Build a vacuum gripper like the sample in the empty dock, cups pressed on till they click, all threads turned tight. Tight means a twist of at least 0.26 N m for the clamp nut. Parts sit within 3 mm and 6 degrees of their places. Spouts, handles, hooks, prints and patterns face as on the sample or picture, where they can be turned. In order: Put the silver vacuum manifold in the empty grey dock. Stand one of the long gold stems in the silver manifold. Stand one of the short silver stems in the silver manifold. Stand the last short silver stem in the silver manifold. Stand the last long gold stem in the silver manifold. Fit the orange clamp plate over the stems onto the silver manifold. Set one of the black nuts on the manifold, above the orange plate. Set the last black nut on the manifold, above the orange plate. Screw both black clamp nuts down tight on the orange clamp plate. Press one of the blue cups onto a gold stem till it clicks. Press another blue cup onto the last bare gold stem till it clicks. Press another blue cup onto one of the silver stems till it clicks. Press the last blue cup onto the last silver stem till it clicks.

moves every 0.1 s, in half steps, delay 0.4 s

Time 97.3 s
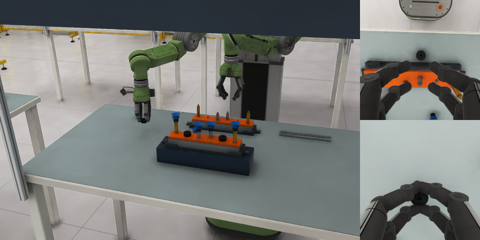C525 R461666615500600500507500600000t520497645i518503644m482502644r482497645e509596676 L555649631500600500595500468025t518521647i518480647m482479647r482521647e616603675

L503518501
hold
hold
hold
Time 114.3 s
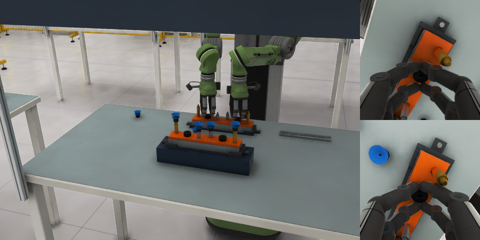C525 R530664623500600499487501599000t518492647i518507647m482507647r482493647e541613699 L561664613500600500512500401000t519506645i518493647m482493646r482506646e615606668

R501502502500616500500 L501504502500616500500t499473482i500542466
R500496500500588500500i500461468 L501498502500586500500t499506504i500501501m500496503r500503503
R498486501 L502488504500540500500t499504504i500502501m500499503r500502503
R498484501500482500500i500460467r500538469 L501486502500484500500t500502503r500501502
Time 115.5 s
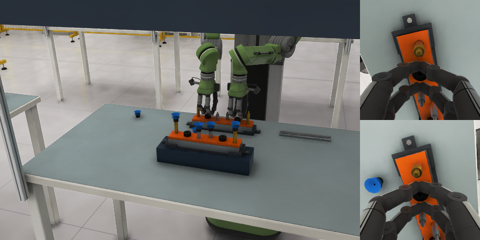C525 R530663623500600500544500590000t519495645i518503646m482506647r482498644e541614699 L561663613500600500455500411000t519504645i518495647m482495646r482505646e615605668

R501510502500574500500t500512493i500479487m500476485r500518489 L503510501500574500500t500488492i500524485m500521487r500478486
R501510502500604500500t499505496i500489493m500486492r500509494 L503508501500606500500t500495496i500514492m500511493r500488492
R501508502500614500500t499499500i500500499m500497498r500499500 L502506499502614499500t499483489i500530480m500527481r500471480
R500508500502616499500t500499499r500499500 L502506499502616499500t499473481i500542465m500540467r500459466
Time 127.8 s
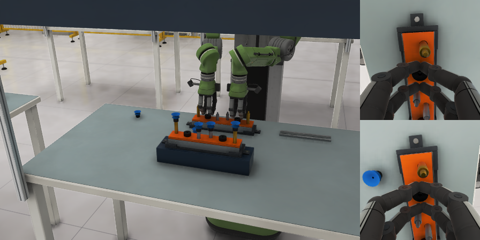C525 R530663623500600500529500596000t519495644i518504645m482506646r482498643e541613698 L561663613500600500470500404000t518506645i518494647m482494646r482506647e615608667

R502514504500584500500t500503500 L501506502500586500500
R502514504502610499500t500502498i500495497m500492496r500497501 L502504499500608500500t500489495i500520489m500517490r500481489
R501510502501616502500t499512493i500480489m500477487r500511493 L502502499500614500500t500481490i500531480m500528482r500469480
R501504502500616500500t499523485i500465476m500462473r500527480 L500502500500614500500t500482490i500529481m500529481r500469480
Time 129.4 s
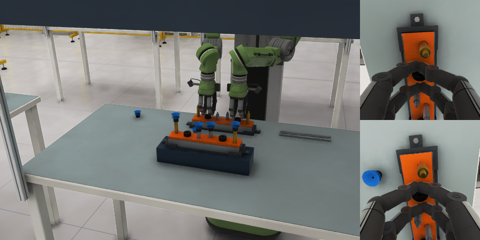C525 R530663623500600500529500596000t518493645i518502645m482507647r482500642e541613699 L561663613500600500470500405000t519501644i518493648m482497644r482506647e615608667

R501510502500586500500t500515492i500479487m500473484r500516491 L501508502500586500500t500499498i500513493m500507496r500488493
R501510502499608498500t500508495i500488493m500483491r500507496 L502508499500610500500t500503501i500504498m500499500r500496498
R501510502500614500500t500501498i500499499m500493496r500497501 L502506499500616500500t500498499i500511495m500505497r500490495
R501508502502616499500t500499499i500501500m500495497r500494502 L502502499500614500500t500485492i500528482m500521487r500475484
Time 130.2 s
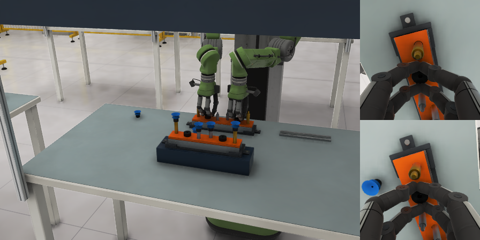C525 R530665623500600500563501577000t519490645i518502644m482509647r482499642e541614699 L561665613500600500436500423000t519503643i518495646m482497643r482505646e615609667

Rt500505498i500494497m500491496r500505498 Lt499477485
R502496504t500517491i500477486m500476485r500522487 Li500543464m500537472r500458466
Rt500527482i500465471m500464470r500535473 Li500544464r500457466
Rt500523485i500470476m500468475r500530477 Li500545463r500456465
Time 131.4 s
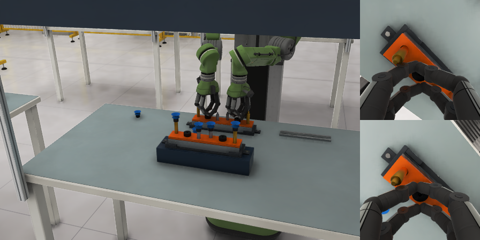C525 R530663623500600500590500543000t519490644i518503643m482506645r482494642e541615698 L561663613500600500409500458000t519500642i518493648m482498643r482507647e615607667

Rt500528482i500464470m500463469r500537472
Rt500520487i500472479m500470478r500528480 Li500504498
Rt500513492i500480487m500479486r500520488
Rt500506496i500489494m500487493r500510494
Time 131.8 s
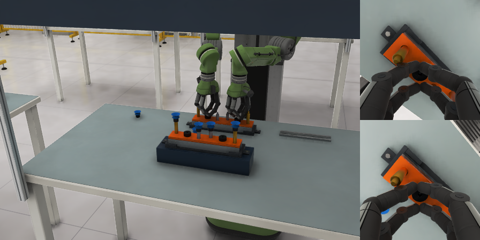C525 R530663623500600500590500543000t519491643i518502643m482505644r482494642e541615698 L561663613500600500409500457000t519505643i518493648m482494645r482507647e615607667

Rt500499500i500498500m500497499r500501500
Rt500496502i500505503m500503502r500495503
Rr500496502 L501498502500498500500
R501500502500468500500t500499500i500502501m500499500r500499500 L501498502500466500500
R501500502500422500500t500514493i500481489m500480488r500519489e499500498 L501498502500422500500e499498498
R501498502500394500500t500526485i500466474m500465474r500534476 L503500501500396500500r500497498
R501498502498388501500t500526484i500465471m500465471r500536473 L503500501500388500500
R501498502500388500500t500518489i500473480m500472480r500527482 L501498502500386500500m500502499
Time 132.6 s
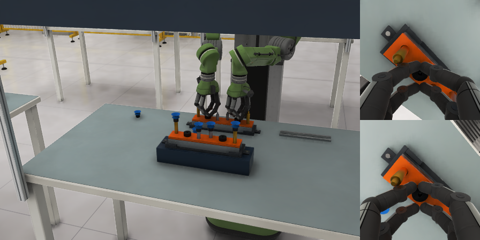C525 R530663623500600500589500546002t519488644i518506645m482507645r482491644e541615698 L561663613500600500411500454000t519507643i518494648m482493645r482506646e615607667

R501498502500388500500t500511493i500482488m500481488r500518490 L501500502500388500500
R503506501500420500500t500504497i500491495m500490494r500509496 L500506500500420500500i500504498r500496499
R503516501t500498501i500500501m500499500r500499501 L501514502
R501514502498526501500t500495502i500505503m500503502r500495503 L501514502500526500500
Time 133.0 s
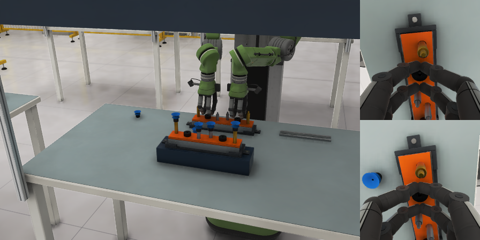C525 R530664623500600500533500594000t519493642i518502643m482504643r482495641e541614699 L561663613500600500467500406000t519507643i518494648m482493645r482506646e615608667

R500506500498578501500r500496502 L501510502500578500500
R501504502500606500500t500499500i500502501m500499500r500500501 L501508502499606498500m500503499
R500502500500614500500t500514493i500483490m500480488r500519490 L500504500500614500500
R501502502499614498500t500526485i500468476m500465474r500533477 L502502499500614500500t500499500
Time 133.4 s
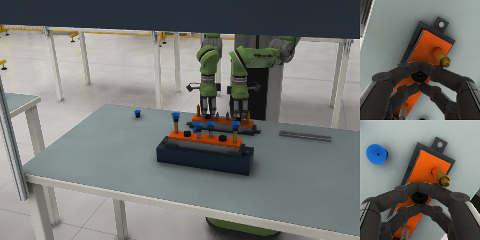C525 R530665623500600500490500600000t519490643i518503643m482506644r482493642e541613699 L561664613500600500510500400000t519507644i518495647m482493645r482506646e615610667

R501502502500614500500t500527484i500466472m500462470r500535473 L503502501500614500500t500491497i500516492m500514494r500485493
R498494501500584500500t500526484i500465472m500462470r500534474 L501494502500582500500t500480490i500532479m500530482r500469480
R498486501t499526484m500461471r500534476 L501484502t500472482i500543464m500540469r500458466
R498484501500476500500t499527484i500464472m500460471r500534476 L500482500498474501500i500541465m500537471r500460467
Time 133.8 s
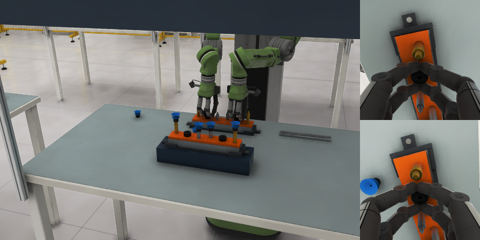C525 R530666623500600500560500580000t519491642i518502643m482506644r482495642e541615699 L561665613500600500439500421000t519507644i518493647m482493645r482506646e615608667

R502492504500424500500i500463472r500535475 L500490500498424501500t499477485
R502498504500396500500t500527484m500460470r500536474 L501498502500396500500m500537472r500459467
R503498501500388500500t500527484i500462470m500460469r500537474 L501498502500388500500i500542465
R501498502500388500500i500461470m500459469 L503498501500386500500t500478486i500543464
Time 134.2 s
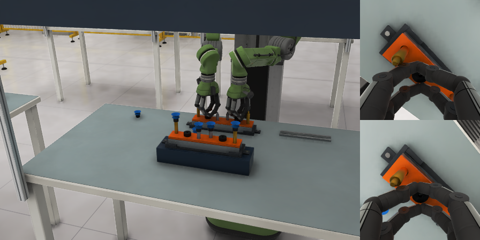C525 R530664623500600499589500546000t519493642i518502643m482505643r482496641e541616698 L561664613500600500411500454000t519500641i518496646m482498643r482504645e615606667

R501498502500388500500t500528483m500459468r500537473 L503500501500388500500t500477486i500544464m500538472r500457466
R501506502500420500500t500526483i500462470m500460469r500536473 L501506502500420500500t500479486i500543464m500536473r500458466
R502514499t500520488i500469478m500467477r500529481 L501514502t500485491i500537473m500529481r500465475
R501514502500526500500t500514492i500477486m500475485r500521488 L501514502500526500500t500492494i500529481m500520487r500473482
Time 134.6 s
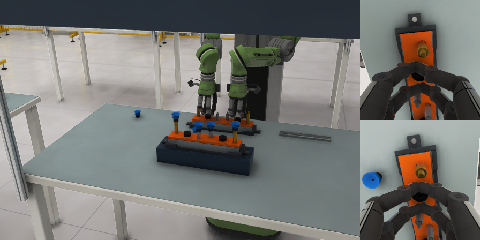C525 R530663623500600500533500594000t518494644i518503644m482505645r482496643e541614699 L561663613500600500467500406000t518499641i518494647m482498643r482505646e615608667

R502512504500578500500t500507496i500486493m500484492r500511495 L501510502500578500500t500498498i500520489m500511494r500482490
R501510502500606500500t500500499i500496498m500494497r500500501 L501506502500606500500t500505501i500509495m500501499r500492496
R501510502501614502500t500497500i500501500m500497498r500495503 L501504502500614500500t500507503i500504498m500497501r500496498
R501508502501616502500m500497498 L503504501500616500500t500506502m500497501r500496498
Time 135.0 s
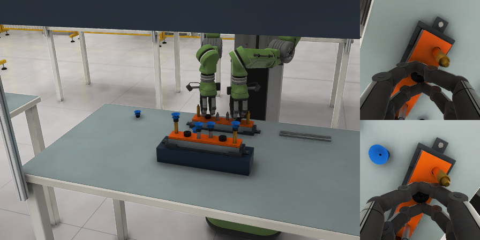C525 R530664623500600500490500599000t519494644i518503645m482506645r482497642e540613699 L561665613500600500510500400000t519499641i518493648m482498643r482506647e615610667

R501506502500614500500r500493504 L503504501500616500500r500496498
R501500502502582499500t500508496i500489494m500484492r500502499 L503498501499582498500t500501500i500507497m500499500r500494497
R503490501502538499500t500520489i500474482m500469479r500517488 L503488501499536498500t500488493i500524486m500516490r500477486
R500488500500478500500t500527482i500465470m500460467r500528477 L500486500500478500500t500477485i500537472m500531477r500464472
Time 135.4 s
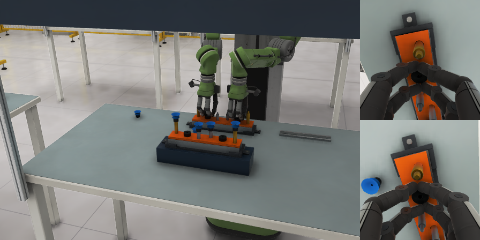C525 R530665623500600499560501580000t519490645i518504645m482510647r482500640e540614698 L560665613500600500439499420000t519504642i518492648m482496643r482508647e615609667

R501492502500424500500t500519488i500473480m500469477r500521484 L500490500500424500500i500534472m500531476r500466472
R502496504501396502500t500512493i500482488m500478486r500513492 L502496504500396500500t499485491i500526482m500522486r500474482
R502498504501388502500t500505497i500491495m500487493r500504498 L502498504500388500500t499493496i500518490m500513493r500484490
R502498504500388500500t500498500i500501501m500497499r500495503 L502500504500388500500t500500499i500508496m500503499r500493496
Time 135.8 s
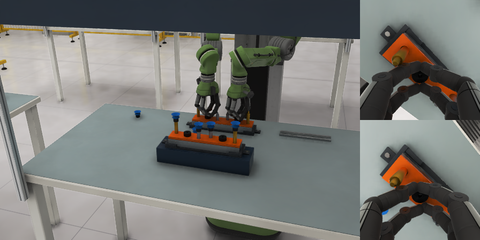C525 R530664623500600500589500546000t519492643i518502643m482507645r482498640e540616698 L561664613500600500411500454000t519505642i518496646m482495642r482505645e615607667

R501500502500390500500t500496501i500504502m500501500r500493504 L501500502500388500500t500506502i500499501m500495503r500501501
R501506502500420500500i500504502m500501501 L500506500500420500500t500505501
R500514500t500499500i500501501m500499500r500499501 L500514500
R501514502498526501500t500514494i500482489m500480489r500519490 L501514502500526500500t500494496i500510494m500511494r500488493
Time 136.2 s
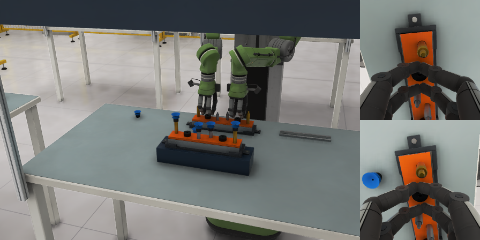C525 R530663623500600500533500594000t519491643i518502643m482507645r482497640e541614698 L561663613500600500467500406000t518505641i518495646m482496641r482506645e615609667

R501508502498578501500t500526486i500466475m500465475r500534477 L501510502500578500500t500480490i500526482m500528483r500471481
R500504500499606498500t500526484i500465472m500463471r500536473 L500508500500606500500t500473483i500536470m500537471r500462469
R500502500499614498500t500526484i500465472m500465472r500534474 L500506500500614500500t500482489i500527480m500528481r500470479
R499502498500614500500m500464472r500535475 L501506502500616500500t500490494i500520488m500518489r500479487
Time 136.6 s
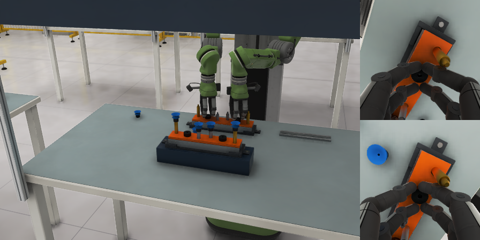C525 R530665623500600500490500600000t519488644i518505645m482507645r482492643e541612699 L561664613500600500510500400000t518510642i518495646m482492644r482507646e615611667

R499502498500612500500t500525485i500465473 L501506502500614500500t500497498i500511495m500509495r500488493
R498494501500582500500m500462472r500536475 L501498502500582500500t500503502i500502501m500499501r500498499
R498486501500538500500i500464472 L501490502500538500500t500505502i500498502m500496502r500502501
R500486500t500526484i500462471m500460469r500536474 L501488502t500504502r500501501
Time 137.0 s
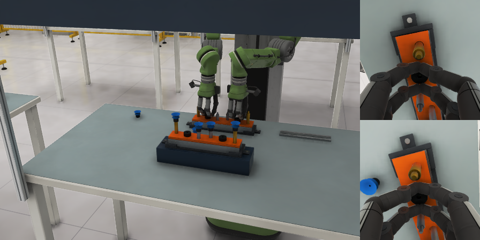C525 R530666623500600499561500579000t519494642i518501642m482503643r482496641e541615699 L561665613500600500439500420000t518504640i518496644m482496642r482505644e615609667

Rm500459468r500537473 Lt500501501i500501500m500499500r500498500
Rt499527483i500461470 L502496504500502500500t500486494i500520488m500519489r500479488
Ri500461469 Lt500474485i500535473m500534476r500465474
R501498502m500458467 Lt500473483i500536469m500536472r500464470
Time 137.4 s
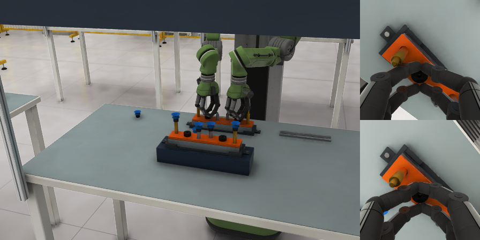C525 R530664623500600500590500544000t519494643i518502644m482505645r482497642e541616698 L561664612500600500410500456000t518509642i518494646m482493643r482507645e615608667

Rt500529482i500460468r500538472 Lt500481489i500529479m500528482r500472480
Rt500527482i500461468m500459467r500537472 Lt500489493i500521487m500519489r500480487
Rt500523485i500466474m500463473r500532477 Lt500496497i500512494m500510496r500489494
Rt500517490i500473482m500471481r500524484 Lt500503500i500502499m500500501r500499499
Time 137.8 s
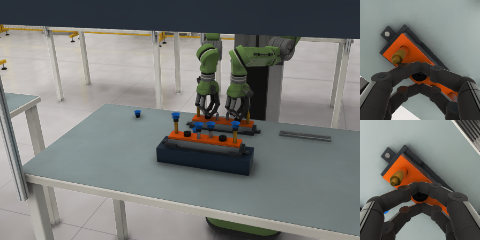C525 R530664623500600499590500543000t518494644i518503645m482505645r482497643e541615698 L561663613500600500410500457000t518505642i518496645m482495642r482504643e615607667

Rt500510494i500482489m500480488r500515491 Lt500504501i500498501m500496502r500502501
Rt500503498i500492496m500490495r500505497 Lt500503501
Rt500498500i500501500m500498499r500498501 Lm500498501
Rt500498500m500499499r500498500 Lt500489495i500516491m500516492r500483491
Rr500499500 Lt500476488i500532477m500532479r500467478
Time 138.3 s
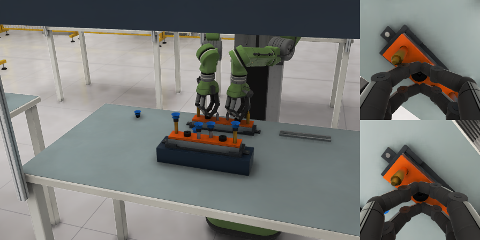C525 R530664623500600500590500543000t518494644i518503645m482506646r482497643e541615698 L561663613500600500410500457000t518507642i518496645m482494643r482506644e615607667

Lt500472483i500537469m500537471r500463470
Rt500508496i500489494m500487493r500511494 Lt500478487i500532475m500532477r500468476
Rt500520489i500473482m500472481r500527483 Lt500486491i500525483m500524485r500476484
Rt500527482i500464470m500463469r500536471 Lt500492495i500516491m500515492r500485491
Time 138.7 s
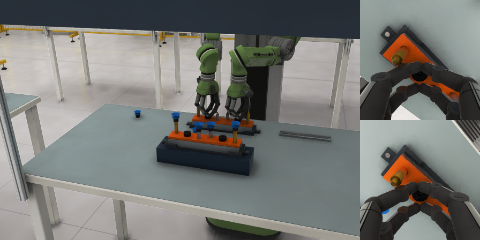C525 R530664623500600500590500543000t518490645i518504645m482506646r482493644e541615698 L561663613500600500410500457000t518507642i518497644m482494643r482505643e615607667

Rt500520488i500473480m500471479r500528481 Lt500499499i500507497m500505497r500494497
Rt500512492i500481487m500480487r500519488 Lt500505502i500498502m500497502r500503502
R501498502500486500500t500505497i500490495m500489494r500510495 L503498501500486500500
R501498502500446500500t500498500i500500501m500499499r500500501 L503498501500444500500
R501500502500408500500t500496501i500504502m500503501r500496502 L501498502500406500500t500492497i500512494m500512495r500488494
R502500504501390502500 L501498502500390500500t500479489i500529480m500528482r500471481
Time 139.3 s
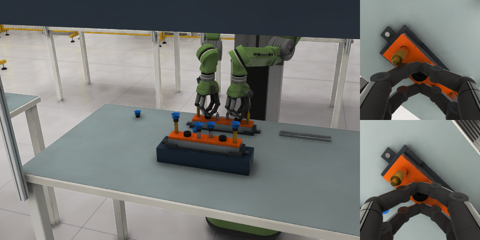C525 R530664623500600500590500543000t518492643i518502643m482504643r482495642e541615698 L561663613500600500410500457000t518507642i518495645m482493643r482505643e615607667

R501498502501386502500t500499500i500501500m500499500r500500499 L501498502498388501500t500473482i500537468m500537470r500463469
R501498502500386500500t500514494i500482489m500480489r500519489 L501500502500388500500t500481488i500529478m500528480r500471479
R501502502500402500500t500526485i500466474m500466475r500534476 L501502502500402500500t500488493i500521486m500519488r500480487
R501510502500444500500t500527483i500466471m500464471r500536473 L500510500500442500500t500495498i500511494m500510495r500489495
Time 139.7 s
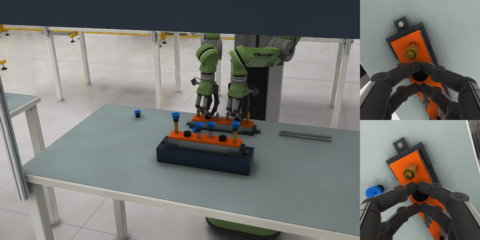C525 R530664623500600500561500580000t518489644i518504645m482507644r482492644e540614698 L561663613500600500439500420000t518507643i518496645m482494644r482505644e615608667

R501514502500494500500t500519489i500473481m500472480r500527482 L503516501500494500500t500502501i500502500m500501500r500499500
R501510502500552500500t500512493i500482488m500481488r500518489 L503510501500552500500t500505502i500498502m500497502r500503502
R502508504500596500500t500505497i500491495m500490494r500509496 L501504502500594500500t500504501i500498501r500502501
R501506502500612500500t500498501i500500501m500499500r500498503 L501502502500612500500t500501500i500501499m500501500r500499499
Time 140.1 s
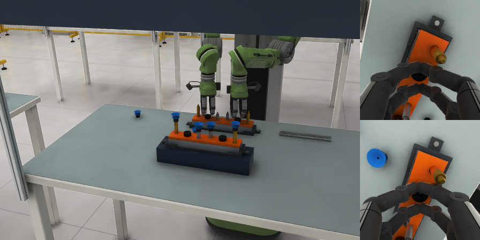C525 R530664623500600500490500600000t518492642i518502643m482504643r482495642e541612699 L561664613500600500509500400000t518505641i518496645m482494642r482504643e615611667

R500506500500614500500t500495502i500504503m500501502r500493505 L502502499500614500500t500486493i500521487m500519489r500479488
R500504500500616500500m500500501 L502502499500614500500t500474485i500536473m500534476r500464474
R501502502500602500500t500499500i500501500m500496499r500494504 L502498499500600500500t500474483i500537469m500536472r500462470
R501494502501562502500t500514493i500481488m500479487r500510494 L502488499500558500500t500479488i500533476m500531479r500467477
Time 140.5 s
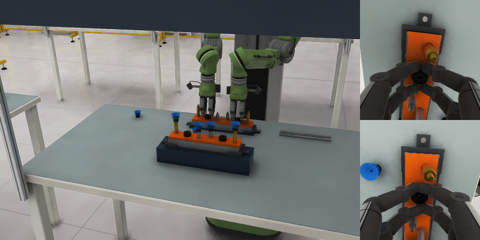C525 R530665623500600500533500594000t518491643i518503643m482507644r482497639e541613699 L561665613500600500466500406001t518510643i518493646m482492644r482508645e615610667

R501488502501508502500t500526485i500466474m500465473r500524482 L502482499500506500500t500476485i500539469m500536474r500461471
R500488500500450500500t500526483i500466472m500464469r500528477 L502486499498446501500t500475485i500540469
R501494502500408500500t500519489i500474482m500472480r500521486 L503492501498404501500t500475485m500537473r500460470
R502498504501390502500t500512493i500482489m500480488r500513493 L502498504500388500500t500475485i500542468
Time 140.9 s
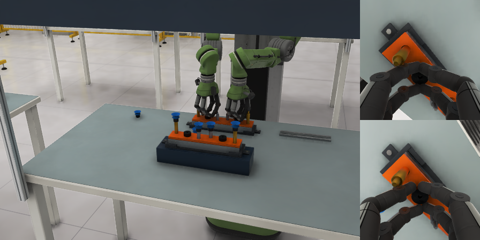C525 R530665623500600499588500547000t518488644i518504645m482509646r482497640e540615699 L561665613500600500411500455000t518504641i518495644m482496642r482505643e615609667

R503498503501388502500t500505498i500491496m500488495r500505499 L501498502500388500500i500542467m500538472r500459469
R503498501500388500500t500498501i500501501m500497500r500496504 L501498502500388500500t500475484i500543466
R501502502500400500500t500496502i500505503m500501502r500493505 L501502502500400500500t500479486i500539471m500534476r500463473
R500510500500442500500m500500501 L501512502500442500500t500485491i500531480m500527483r500471481
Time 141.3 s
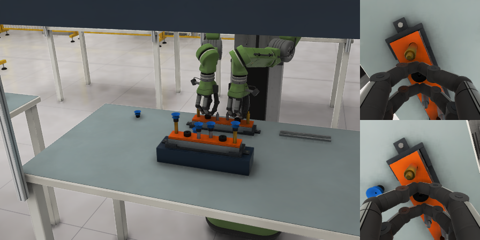C525 R530664623500600500560500580000t518492642i518502643m482506643r482498639e540614698 L561663612500600500439500420000t518502642i518494646m482496643r482505644e615609667

R501516502500494500500t500499499i500501500m500498499r500499500 L500516500500494500500t500491495i500523487m500518490r500480488
R501510502500554500500t500514493i500481488m500480488r500519489 L501510502500554500500t500498499i500513494m500509496r500489495
R501508502500596500500t500526485i500467475m500465475r500534476 L501508502500596500500t500504501i500503499m500499500r500499499
R500506500500612500500t500526484i500466473m500464472r500536473 L503506501500612500500
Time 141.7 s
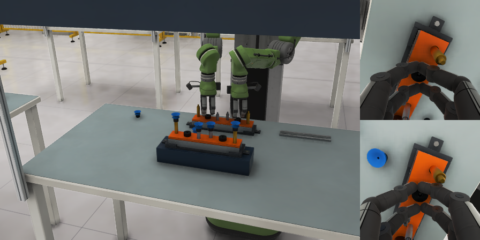C525 R530664623500600500490500599000t518489644i518505645m482507645r482492643e541612699 L561664612500600500510500400000t518502643i518494646m482495644r482505645e615611667

R500504500500614500500t500519489i500474482m500472481r500527482 L503506501500616500500t500502500r500498499
R500502500500616500500t500512493i500483489m500480488r500518489 L503506501500616500500
R500500500500602500500t500505497i500492496m500489495r500509496 L503502501499602498500t500499499i500505498m500501500r500496498
R498492501500560500500t500498501i500501502m500499500r500499501 L504494500499560498500t500487493i500522487m500517490r500479487
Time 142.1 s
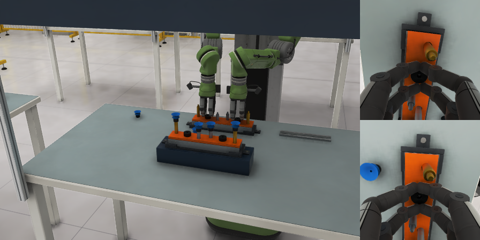C525 R530665623500600500533500594000t518492642i518502642m482504643r482495642e541613698 L561665613500600500467500406000t518506644i518494646m482495644r482507646e615611667

R498486501500508500500t500496502i500505504m500503502r500496503 L504488500500508500500t500476485i500535473m500531477r500465473
R501488502500450500500 L502488499500448500500t500477485i500534473m500531476
R503494503500408500500t500499500i500501500m500499500r500499500 L503492501500408500500t500485490i500526482m500523485r500475483
R502498504500390500500t500514493i500481488m500480489r500519489 L502498504500390500500t500492495i500517490m500513493r500484491
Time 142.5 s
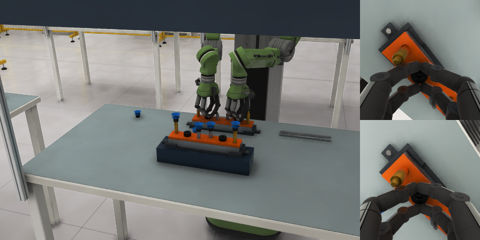C525 R530665623500600500588500547000t518491643i518502642m482505643r482494642e541615698 L560665613500600500411500454000t518507643i518494646m482494643r482507645e615609667

R502498504498386501500t500526485i500466474m500465475r500534476 L502498504500386500500t500499499i500507497m500504499r500493497
R501498502498386501500t500526483i500466471m500464470r500536472 L501498502500388500500t500505501i500498501m500496502r500502501
R501502502500402500500t500518489i500474481m500472480r500527482 L501502502500402500500t500504501
R500510500500442500500t500511494i500482489m500481488r500519489 L500510500500442500500
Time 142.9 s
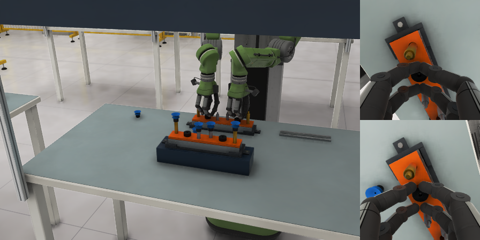C525 R530664623500600500561500580001t518488644i518505645m482506645r482492644e540614698 L561663612500600500439500421000t518505642i518495645m482496642r482505644e615609667

R501516502500494500500t500504498i500491496m500490495r500510496 L500516500500494500500t500492497i500512494m500510495r500489494
R501512502500554500500t500498501i500500501m500500501r500500501 L503512501500554500500t500480490i500528481m500527483r500472482
R502510504500596500500t500495502i500505503m500503503r500496503 L503504501500594500500t500473483i500537469m500536471r500464470
R501508502501612502500i500504502r500495503 L502504499500612500500t500481489i500529479m500527481r500472480
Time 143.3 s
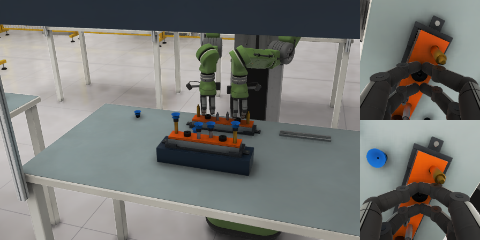C525 R530664623500600500490500600000t518493642i518502643m482504643r482494642e541612699 L561664613500600500509500400000t518509643i518494646m482492644r482507645e615611667

R500508500501614502500t500499500i500501500m500497498r500495503 L500502500500614500500t500488493i500521487m500517489r500480487
R501506502500616500500t500514493i500481488m500479487r500510494 L503502501500614500500t500495497i500512494m500508496r500490495
R501502502500602500500t500526485i500466474m500465473r500523483 L503500501500600500500t500502500i500502500m500499501r500499500
R500492500500560500500t500526484i500465472m500463469r500526479 L503492501500558500500t500505502i500498502m500496503r500502502
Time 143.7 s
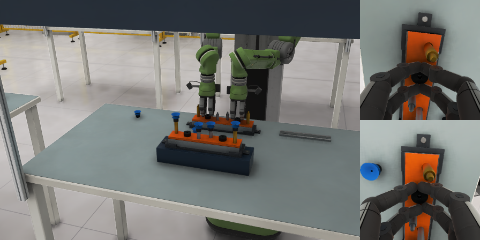C525 R530665623501600499533500594000t518488644i518505645m482509646r482497640e540613699 L561665613500600500466500406000t518505642i518496644m482496641r482505643e615611667

R500484500500522500500t500519489i500474482m500470479r500519487 L503484501500520500500t500504501m500497502
Rt500512494i500482489m500479487r500512494 Lt500501500i500501500m500501500r500498500
Rt500505497i500491495m500487494r500504499 L501494502t500486493i500520488m500520489r500479488
Rt500498501i500501501m500497500r500495504 Lt500474485i500535473m500534475r500465474
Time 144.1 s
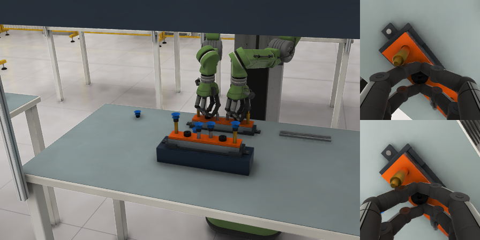C525 R530665623500600499588500547000t518492642i518502642m482507644r482499638e541615699 L561665613500600500411500454000t518508642i518495645m482494643r482507644e615609667

Rt500495502i500504503m500500501r500492505 Lt500473483i500536470m500536472r500463470
R501498502 Lt500481489i500528479m500528481r500472480
Rt500500499i500499500m500496499r500501501 Lt500489493i500520487m500519489r500480488
Rt500515492i500480487m500479487r500521488 Lt500495497i500511494m500510495r500489494
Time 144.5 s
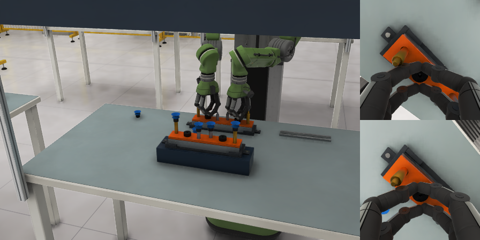C525 R530664623500600499590500543000t518491643i518503643m482507644r482497639e541615699 L561663612500600500410500457000t518507642i518497644m482494643r482505643e615609667

Rt500526485i500466474m500466475r500535476 Lt500502501i500502500m500500501r500499500
Rt500522487i500470477m500469477r500531478 Lt500505502i500498502m500497502r500502502
Rt500515492i500479486m500478486r500522486 Lr500502501
Rt500507496i500488493m500486492r500513493
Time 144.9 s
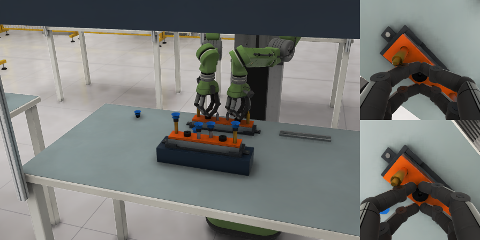C525 R530664623500600499590500543000t518489643i518504645m482506644r482492644e541615699 L561663612500600500410500457000t518505642i518496644m482495642r482505643e615609667

Rt500501500i500497499m500496499r500503499 Lt500489495i500515491m500515492r500485491
Rt500495502i500504503m500503502r500496502 Lt500477487i500531477m500531480r500469479
Rm500503502 Lt500472482i500537468m500537471r500462470
Lt500479487i500530477m500530479r500469478
Rt500512494i500483490m500482490r500518491 Lt500486492i500522485m500522486r500478486
